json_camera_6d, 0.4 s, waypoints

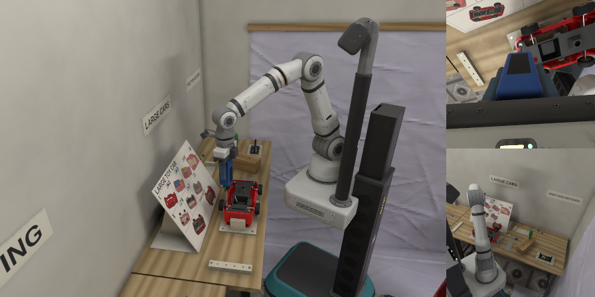R 11 94 1171, 3 90 44, 42 -41 81, 42. Camera 867, -2 -89 -45
{"arm": {"position": [0.011, 0.094, 1.171], "rotation": [-0.906, -0.161, 0.392, 0.423, -0.415, 0.806], "gripper": 0.042}}

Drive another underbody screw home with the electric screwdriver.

{"arm": {"position": [0.011, 0.105, 1.177], "rotation": [-0.906, -0.162, 0.391, 0.422, -0.414, 0.806], "gripper": 0.032}}
